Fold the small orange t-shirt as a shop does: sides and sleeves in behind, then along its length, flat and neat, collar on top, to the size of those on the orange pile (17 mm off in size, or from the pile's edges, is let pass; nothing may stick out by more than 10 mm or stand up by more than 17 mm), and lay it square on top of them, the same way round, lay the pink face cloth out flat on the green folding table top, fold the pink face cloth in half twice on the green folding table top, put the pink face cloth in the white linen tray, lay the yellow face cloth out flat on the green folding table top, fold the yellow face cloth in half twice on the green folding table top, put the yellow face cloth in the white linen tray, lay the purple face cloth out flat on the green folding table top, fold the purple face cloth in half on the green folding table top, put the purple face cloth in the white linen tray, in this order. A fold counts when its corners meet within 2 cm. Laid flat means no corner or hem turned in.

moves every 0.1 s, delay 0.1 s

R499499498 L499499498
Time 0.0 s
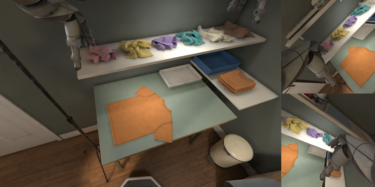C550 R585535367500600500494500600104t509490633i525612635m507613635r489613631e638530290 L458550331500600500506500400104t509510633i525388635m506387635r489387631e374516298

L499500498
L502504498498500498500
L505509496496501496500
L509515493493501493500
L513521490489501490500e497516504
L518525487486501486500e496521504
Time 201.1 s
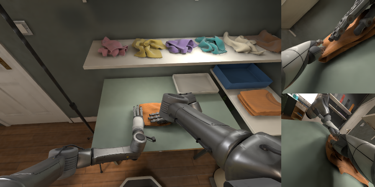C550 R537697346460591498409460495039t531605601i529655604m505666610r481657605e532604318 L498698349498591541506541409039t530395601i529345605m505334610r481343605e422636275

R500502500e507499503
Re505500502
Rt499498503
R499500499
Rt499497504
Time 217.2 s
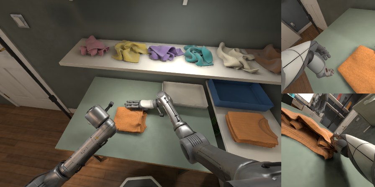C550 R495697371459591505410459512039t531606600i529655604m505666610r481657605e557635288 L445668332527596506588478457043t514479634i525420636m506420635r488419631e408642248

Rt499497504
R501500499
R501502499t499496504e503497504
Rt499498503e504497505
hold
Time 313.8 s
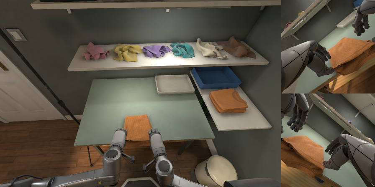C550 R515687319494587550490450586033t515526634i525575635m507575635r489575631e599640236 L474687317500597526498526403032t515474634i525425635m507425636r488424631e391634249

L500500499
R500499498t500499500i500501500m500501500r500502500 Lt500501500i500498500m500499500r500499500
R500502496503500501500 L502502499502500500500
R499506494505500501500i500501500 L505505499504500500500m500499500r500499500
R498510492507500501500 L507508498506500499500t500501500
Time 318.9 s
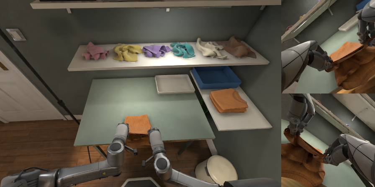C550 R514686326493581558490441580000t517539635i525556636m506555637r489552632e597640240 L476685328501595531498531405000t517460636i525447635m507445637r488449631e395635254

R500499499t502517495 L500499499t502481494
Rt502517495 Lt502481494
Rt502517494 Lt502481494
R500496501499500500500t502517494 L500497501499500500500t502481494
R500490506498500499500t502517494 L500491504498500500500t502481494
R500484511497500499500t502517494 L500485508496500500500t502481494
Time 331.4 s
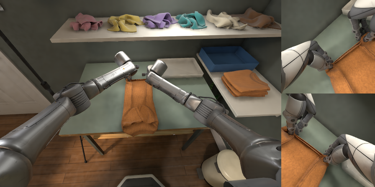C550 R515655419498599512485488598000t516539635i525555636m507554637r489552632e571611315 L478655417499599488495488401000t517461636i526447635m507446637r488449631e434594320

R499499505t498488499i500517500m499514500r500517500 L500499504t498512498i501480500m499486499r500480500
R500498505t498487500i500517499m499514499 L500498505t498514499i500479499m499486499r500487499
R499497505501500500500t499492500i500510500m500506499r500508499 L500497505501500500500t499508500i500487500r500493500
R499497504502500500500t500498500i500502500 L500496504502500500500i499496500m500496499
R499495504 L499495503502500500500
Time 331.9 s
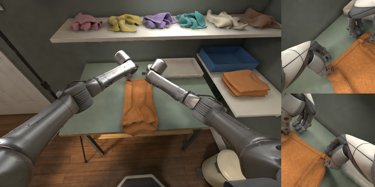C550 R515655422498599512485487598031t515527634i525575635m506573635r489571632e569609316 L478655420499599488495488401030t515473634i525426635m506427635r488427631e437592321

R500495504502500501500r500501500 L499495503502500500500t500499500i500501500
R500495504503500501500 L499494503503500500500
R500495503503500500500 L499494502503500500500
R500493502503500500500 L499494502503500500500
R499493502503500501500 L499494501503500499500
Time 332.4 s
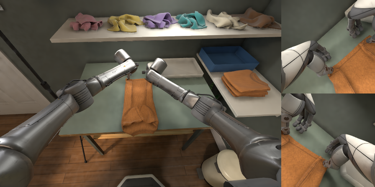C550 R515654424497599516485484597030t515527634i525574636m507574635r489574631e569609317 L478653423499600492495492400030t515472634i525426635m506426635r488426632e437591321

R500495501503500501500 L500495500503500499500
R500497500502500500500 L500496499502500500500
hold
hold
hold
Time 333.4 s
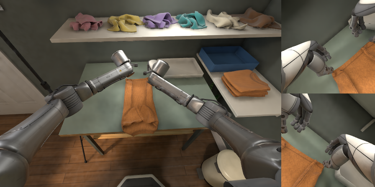C550 R517645423495595532485468594030t515527634i525574636m507574635r489574631e574613312 L476644421500600509495509401030t515472634i525426635m506426635r488426632e426596318

R515486492503497501500 L481483474505505499500
R516489493502496500500e522495497 L478485470504507499500
R515491493501495500500 L477487468502507499500
R513492491501496500500 L477488468500506500500
R511493490501497500500 L478489469499506500500
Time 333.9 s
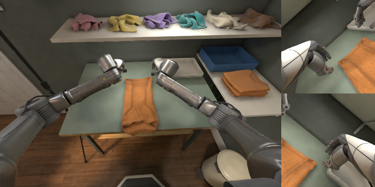C550 R524639420492593536480463591030t515527634i525574636m507574635r489574631e586613309 L466636408502598518486518403030t515472634i525426635m506426635r488426632e403600308

R510495490500497500500 L479491469497505500500
R509495490500497500500 L480492470497505501500
R507495490500497500500 L482493472496504501500e473489487
R505497490 L484494475496503501500
R504499492499498500500 L487496480496503501500
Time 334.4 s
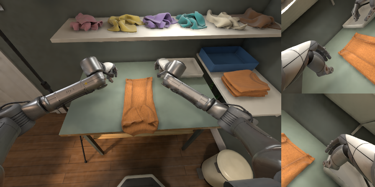C550 R529636415490593537474462589030t515527634i525574636m507574635r489574631e595612305 L455631391503599514477515404030t515472634i525426635m506426635r488426632e386598298

R503499494 L490498486496502500500
L495498492
R500499498
L500499499
hold
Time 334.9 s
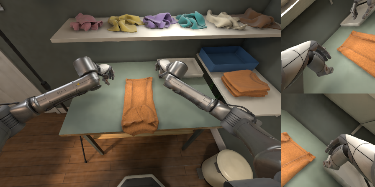C550 R530636413489593536473463589030t515527634i525574636m507574635r489574631e597612304 L451631386503599510474511404030t515472634i525426635m506426635r488426632e380595295

Rt500501500i500498500m500498500r500498500 L500499498t500499500i500501500r500502500
R499498497499497501500t500502500m500499500 L501499494500499500500m500499500
R497498494498493501500t500506499i500496499m500498499 L503500489501498500500t500495499i500503499m500501500
R495499492497489501500t500501500i500499500m500499500 L505500483501497500500t500500501i500501500m500500501
R494500490496487501500t500503500i500498500m500498500 L507501479502496500500t500501500i500499500m500499500
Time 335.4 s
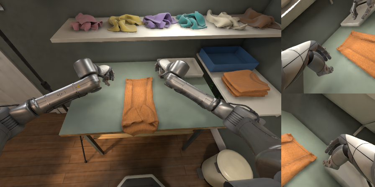C550 R529636411486593533467464587024t515531634i525570635m507572635r489572631e599610304 L452631383503599511476511404026t515470634i525428635m506426635r488428632e380596294

R492499489495486501500t500499500i500501500m500500501 L508501479502496500500t500496499i500502500m500501500
R490499489496485501500t500499500i500501500 L510502478501496500500t500499500i500501500
R490499489496485501500m500501500 L511503478501496500500t500499500i500499500m501500500
R489499488496486500500 L511504478501495500500t500495499i500502500m500501500
R488499488497486500500 L511503479501495500500t500501500i500500501m500502500
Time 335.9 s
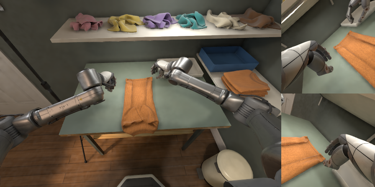C550 R523636406478595521445470578025t515530634i525571635m507572636r489572631e606600308 L457632372502599514484515402025t515469634i525428635m507426635r488428632e380603289

R488499488497486501500 L512503479501496500500e507510498
R487499487497486500500 L513503479501496500500t499504501i500499500
R485500487498486500500e499476514 L513504478501495500500
R485500487499486500500e497479513 L514504478501495500500
R485499486499487499500 L514503479501496500500
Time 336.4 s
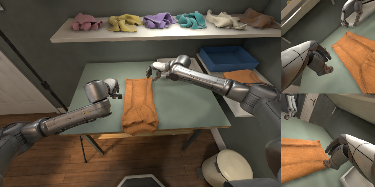C550 R516637399474596512428473564026t515530634i525571635m507572635r489572631e608588314 L463634362501599517493517402025t515470634i525429635m506428635r488428632e385611286

R484499485500486499500 L515504478500495500500
R482500484501485499500 L516505477500495500500
R479501484501484499500 L519505476501494501500
R476503482501483499500 L522505474501494501500e525516500
R474503481501483498500 L524505472501494500500e528516500
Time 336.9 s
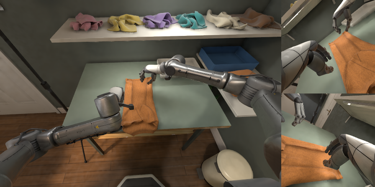C550 R505638391474596505411474538026t515530634i525571635m507572635r489572631e605582319 L473637348499598519504519402026t515470634i525429635m506428635r488428632e394620284

R473504481501482498500 L525506473501493500500e531517499
R473505481501482498500 L525507474500493501500
R474506481502484498500 L525508476500494501500
R476507483502487498500 L523509480501495500500
R479508485501490499500 L520510484500496500500
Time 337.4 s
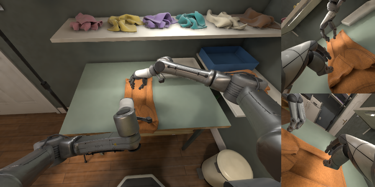C550 R491641381477597500403477507026t515530634i525571635m507572635r489572631e594584324 L486641335497598520516521403026t515470634i525429635m506428635r488428632e411629283

R483511489500493499500 L516512490
R487514491 L513515495500499500500e509503499
R490517493500499500500 L509519498
R493520496 L506520499
R496519497 L504518499
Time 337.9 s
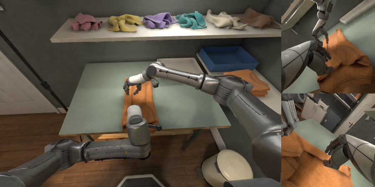C550 R484650376478597498403478499026t515530634i525571635m507572635r489572631e586588325 L494650332496598520519521404026t515470634i525429635m506428635r488428632e419633280

R498514497 L502514499
R499507498 L501507499
L500502499
hold
hold
R498498499i500499500m500498500r500498500 L499499501t500498500i500502500m500501500r500502500
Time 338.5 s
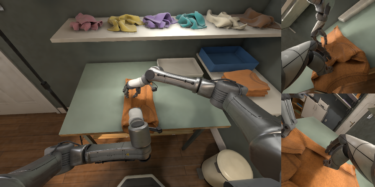C550 R483655375478597498403478499026t515530634i525571635m507572635r489572631e584592324 L495655332496598520519521404026t515470634i525429635m506428635r488428632e419634278

R497498499t501504501i500495500m500495500r500495500 L499498502t501495500i500505500m500504500r500506500
R497498499m500495500r500495500 L499498503t501495500m500504500
R497498499t501504500i500495500m500495500r500495500 L499498503t501495500i500505500m500504500r500506500
R497498499t501505500i500495500m500495500r500495500 L499498502t501496500i500505500m500504500r500506500
R497498498t501505500i500495500m500495500r500495500 L499498502t501496500i500505500m500504500r500506500
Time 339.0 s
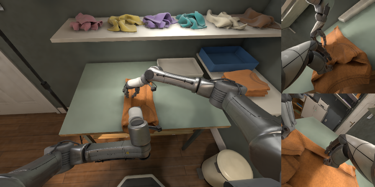C550 R482655375478597498403478499017t516534635i525566635m507567636r489567631e583592324 L494654333496598520519521404015t516465634i525434635m506432635r488434632e419634278

R496498498t501504500i500495500m500494500r500495500 L499498503t501496500i500505500m500505500r500506500
R496498499t501505500i500495500m500494500r500495500 L499499502t501496500i500505500m500505500r500506500
Rt501505500i500495500m500494500r500495500 L499499501t501496500i500506500m500505500r500506500
Rt501505500i500494500m500494500r500495500 Lt501496500i500506500m500505500r500506499
Rt501505500i500494500m500494500r500494500 Lt501496500i500506499m500505500r500505499
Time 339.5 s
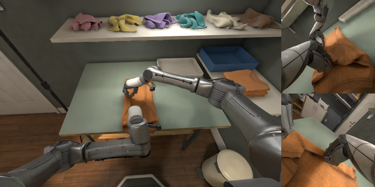C550 R480654375478597498403478499003t517540635i525559636m507558636r489559632e582592325 L494654334496598520519521404003t517460634i525441636m506439635r488443632e418634279

Rt501506500i500494499r500494500 Lt501496500i500506498m500505500
Rt501506500m500496499 Lt501495500m500505500
Rt501505499 Lt501495500m500505500
Rt501510497i498494498m499496498 Lt501494500i499500500m500501500
Rt502515494i497491496m499495497 Lt501491497i498504499m500502499
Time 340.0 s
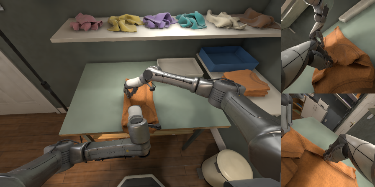C550 R480654375478597499403478499000t517544636i526554636m507553636r489551632e582592325 L494654335496598520519521404000t517456635i526446635m507447636r488449631e418634279

Rt502517494i497489496m499494497 Lt502485494i497508497m500505497
Rt502517494 Lt502483493i497512496m499507497
Rt502516494 L500499499t502483494
R501497499t502516494 L501497499t502484494
R502494499t502515494 L502494499t502483494e502497506
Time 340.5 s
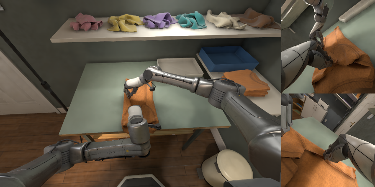C550 R480654375478597499403478499000t518547635i527553636m506551636r489551632e582592325 L494654335496598520519521404000t518454635i526446636m506448636r488449631e418634279

R502493499t502515494e502494502 L502492499t502483494
R502493499t502515494 L502492499t502483494
R502493498t502515494i495490496 L502493499t502483494
R502493498t502515494 L502493499t502483494
R501495499t502515494 L502495499t502483494
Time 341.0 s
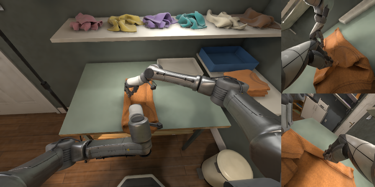C550 R481651375478597499403478499000t518547635i527553636m506551636r489551632e584590325 L495651335496598520519521404000t518454635i526447635m506448636r488449631e420633281

Rt500499500i499501500m501504500r500504500 Lt500500499i498498500m501497499r500496500
hold
Rt500501500 Lm500498500
Rt501506498i499496498m500500499 Lt501493498i500501499
Rt501507498 Lt501488496i499503498m500502499
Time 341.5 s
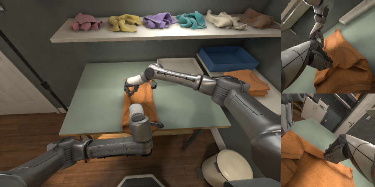C550 R482650375478597499403478499000t518545635i525556636m507554635r489555632e584589325 L496649335496598520519521404000t517457635i524447635m506446635r488445631e421633282

Ri499495498m500499499 Lt501489497i500502499m500502499
Rt501509497i498494498m500498499 Lt501492498i500501499m500501499
Rt501509497 Lt501492498
Rt501508497 Lt501496499i500499500m500499500
Rt501507498
Rt501507498
Rt501507498 Lt501494498m500501500
Rt501506498i499495498m499499500 Lt501494498i500500499
Rt500506498
Rt500506498
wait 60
Li500498501
R500499499500500499500t500504499i499497499m500501500r500502500 L499499498499500500500t500496499i500498500m500498500r500498501
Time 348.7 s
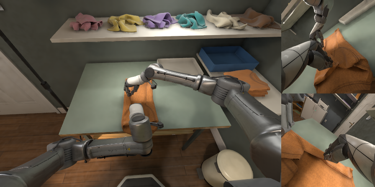C550 R482650375478597499403478499000t518547635i525556636m506554635r489555632e584589325 L496650335496598520519521404000t517456635i525447635m506446635r488445631e421633282

R499499499501500497500t499494500i500505500m501508501r500509500 L498499497498499500500t499504500i501490502m500491501r500491501
R499499499501500496500t498485500i500511500m501515500r500515500 L498499496497499499500t498513499i501485500m500488500r500485500
R499498499500500495500t497483500i500515501m500514500r500510499 L498499496496499499500t498514499i501483500m500486500r500489499
R499499499500500495500i500511500m500510500r500509500 L498500495496498499500i500487499m500490500r500491500
R499500498500500496500 L499501495496498499500i499494499
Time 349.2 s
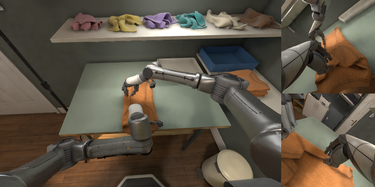C550 R482650375484599499401484499021t516532635i525569636m506569635r489568631e583587327 L495650333497599515520515403020t516468634i526431636m506432635r488431631e421633281

R499500498501500497500 L499501497497499500500
R499500499501500497500 L499501497498500500500
R500500499 L499501497
R500501499500500499500 L499502498499499500500
R500503499 L499504499
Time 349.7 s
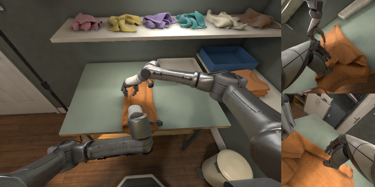C550 R482651375489599500401489499027t515529635i525572636m507572636r489572631e581585328 L494651331498599511522511403026t515471634i525428635m506428635r488427631e422634279

R500505499 L500506499500500500500
R500507498 L500508499
R500508498 L500508499
R500507499 L499507499
R500505500 L499505499
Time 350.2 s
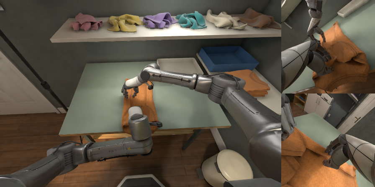C550 R482655375489599499401489499027t515529635i525572636m507572636r489572631e580587327 L494655331497599510522510403026t515471634i525428635m506428635r488427631e422635278

L500502499e497498502
hold
hold
hold
R498500498t501505500i500495500m500496500r500496500 L500499500t500497500i500503500m500504500r500504500
Rt501507500i500494500m500494500r500495500 L499500501t501495500i500505500m500505500r500505500
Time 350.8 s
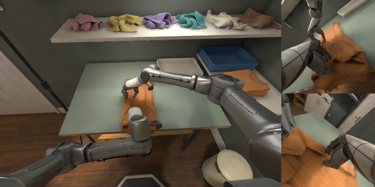C550 R482656375489599499401489499027t515529635i525572636m507572636r489572631e580588327 L494656331497599510522510403026t515471634i525428635m506428635r488427631e421635278

R497499499i500493500r500495500 L499500502m500505500r500506500
R497499499t501506500i500493500m500494500r500495500 L499499502t501496500i500505500m500505500r500506500
R497499499t501505500i500493500m500494500r500495500 L499499502t500497500i500505500m500505500r500506500
R498499499t501505500i500493500m500494500r500494500 Lt500497500i500505500m500505500r500506500
R498499498t501506499i500493499m500494499r500494500 L499500501t500497501i500505500m500506500r500506500
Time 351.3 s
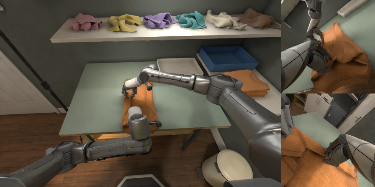C550 R481656375489599499401489499011t516537635i525563636m507564636r489565632e579588327 L494656333498599510522510403014t516465634i525434636m506435636r488435632e420634278

R497500498t501506500i499493499m500494500r500494500 L499500502t501497501i500506500m500506500r500506500
R498500499t501505500i499494499m500495500r500494500 Lt501495500i500506500m500506500r500506500
Rt501505500i499495499m500494500r500494500 Lt501493500i500506500m500506500r500506500
Rt501504499i500497499m500498499r500494500 L500499499t501493499i500507499m500506499r500505500
Rt501511497i499494498m500496498 Lt501493499i500507498m500505499
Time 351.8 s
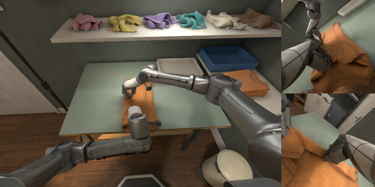C550 R479656375489599499401489499000t517541636i525555636m507556636r489555632e578589327 L494656334498599510522510403001t517460635i525442636m507444636r488446632e420634279

Rt502517494i498491496m499495497 Lt501495499i499504499m500503499
Rt502520493i497490496m499494497 Lt501489497i498506498m499504498
Rt502520493i497490496 Lt502483495i497509497m499506497
Rt502520493 Lt502480493i497511496m499507496
R500499499t502520493 Lt502480493
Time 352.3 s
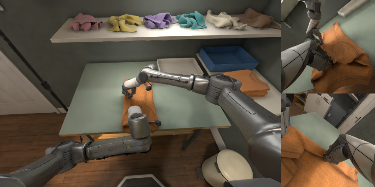C550 R479656375489599499401489499000t517541636i525554635m506555636r489551632e578589327 L494656334498599510522510403000t517459636i525445636m506445637r488449632e420634279

Rt502520493 Lt502480493
Rt502520493 Lt502480493
Rt502520493 Lt502480493
R500498499t502520493 L501498499t502480493
R501496499t502520493 L502495499t502480493
R502494499t502520493 L503493499t502480493
R502493499t502520493 L503493499t502480493
R502492499t502520493 L503493500t502480493
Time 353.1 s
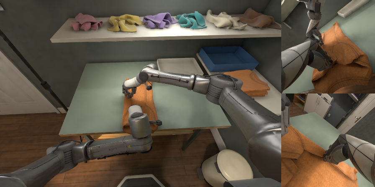C550 R480655375489599500401489499000t517541636i525554635m506555636r489551632e579588327 L495655334498599510522510403000t517459636i525445636m506446636r488449632e422634279

R502492499t502520493 L503492500t502480493
R501494499t502520493 L502493499t502480493
Rt502520493 Lt502480493
Rt502520493 Lt502480493
Rt502520493 Lt502480493
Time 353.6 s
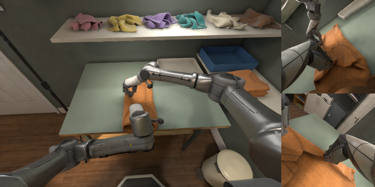C550 R481652375489599500401489499000t517541636i525554635m506555636r489551632e580587328 L496652334497599510522510403000t517459636i525445636m506446636r488449632e423634280

Rt502520493 Lt502480493
Rt502520493 Lt502480493
Rt502520493 Lt502480493
R501498499t502520493 L502498499t502480493
R503497499500499500500t502520493 L505496500501499500500t502480493
R504496500500498500500t502520493 L507494501501498500500t502480493
R505496501t502520493 L509494501500497500500t502480493
R506496501500498500500t502520493 L509494501500497500500t502480493
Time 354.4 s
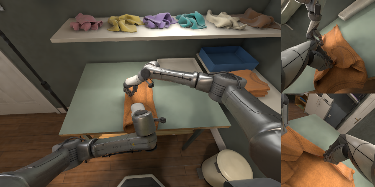C550 R482652375489599499401489497000t517541636i525554635m506555636r489551632e581586328 L498650334497599511524511403000t517459636i525445636m506446636r488449632e426634281

R506497500500498501500t502520493 L509495501501498500500t502480493e511497507
R505497500t502520493 L509496500501498500500t502480493e510497507
R505498500500498501500t502520493 L509497501501498501500t502480493
R505499500t502520493 L509499501501498500500t502480493
R506500500501498500500t502520493 L509500501501498500500t502480493
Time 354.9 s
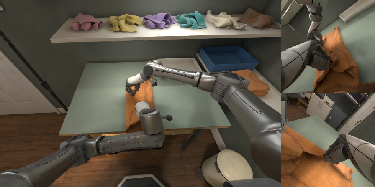C550 R485650376488599499401488494000t517541636i525554635m506555636r489551632e583586327 L503648335496599511528512405000t517459636i525445636m506446636r488449632e433633284

R506500500t502520493 L509501501501497500500t502480493
R506501501500498500500t502520493 L509501501t502480493
R506502501500498501500t502520493e499500500 L509502501500498500500t502480493
R505503500t502520493 L509503501501498500500t502480493
R506504500500499500500t502520493 L508504501501498500500t502480493
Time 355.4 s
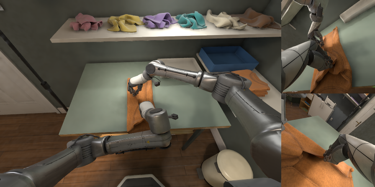C550 R488651377487599499401487490000t517541636i525554635m506555636r489551632e584586327 L508649336496599512532513406000t517459636i525445636m506446636r488449632e439633284

R505504499500498500500t502520493 L506504500501498500500t502480493
R503503499t502520493 L505503500t502480493
R502502499t502520493 L503502500500499500500t502480493
Rt502520493 L501501500t502480493
Rt502520493 Lt502480493
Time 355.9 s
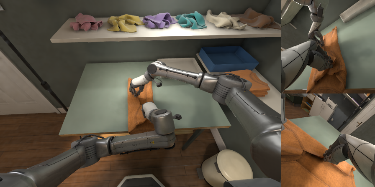C550 R491654377486599499402486488000t517541636i525554635m506555636r489551632e584587326 L512652337495599513535514407000t517459636i525445636m506446636r488449632e443633284

Rt502520493 Lt502480493
Rt502520493 Lt502480493
Rt502520493 Lt502480493
Rt502520493 Lt502480493
Rt502520493 Lt502480493
Rt502520493 Lt502480493
Rt502520493 L500500499t502480493
R500501499t502520493 L500501498t502480493
R500503499t502520493 L499502498t502480493
R500503499t502520493 L499503498t502480493
Rt502520493 L499502498t502480493
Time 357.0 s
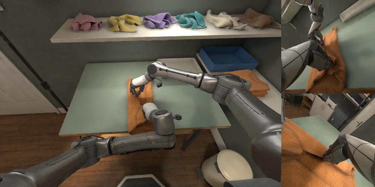C550 R491655377486599499402486488000t517541636i525554635m506555636r489551632e584588326 L512653337495599513535514407000t517459636i525445636m506446636r488449632e443633283

Rt502520493 Lt502480493
Rt502520493 Lt502480493
Rt502520493 Lt502480493
Rt502520493 Lt502480493
R500499499t502518494i498492497m500496498r500502500 L500499498t502483494i498508497m500505497r500498500
R502499499t500507497i500505501m500504499r500509500 L501499496t500494497i500499500m501496499r500491500
R504498499t499493499i500514501m500514500r500517500 L501498495t499507498i501486501m501486500r500483500
R504498499t498487498i501518500m500513499r500519500 L501498495t498512499i501481501m500486500r500481500
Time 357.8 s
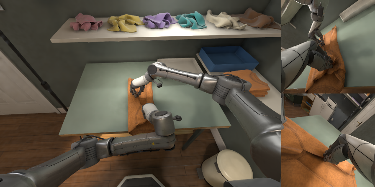C550 R492655377486599499402486488000t517541635i525554636m506556635r489554632e585588326 L512653336495599513535514407000t517460635i524445636m506444636r488446632e443634283

R504498499t498485499i500517499m500513500 L501498495t498514500i500483499m500485500r500488500
R504498499t499492500i499509499r500507500 L501498495t499508500i500492498m500492499r500493500
R504496499 L501496494i500498499
R505493499 L502493493e509505491
R505488500 L501488493e515509482
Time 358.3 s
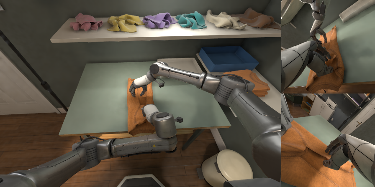C550 R494654378486599499402486488029t515528634i525574635m506573635r489574632e587587325 L513652334495599513535514407029t515472634i525427635m507426635r488426632e444634282

R503482502 L499483495m500501500e518510479
R501480506 L496479497e518508479
R499481511 L490478498e516507480
R498485512 L488482499e511505485
R498492506 L493491499e505502493
